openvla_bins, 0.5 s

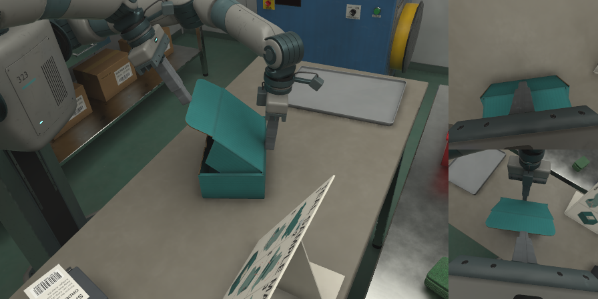R -93 -122 951, 49 69 52, -11 65 -76, 0. L 117 -14 1026, -4 76 64, -10 64 -76, 0. Base. Camera 1580, -10 -77 -64

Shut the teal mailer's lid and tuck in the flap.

135 154 150 128 128 128 0 129 128 128 128 128 128 0 128 128 128
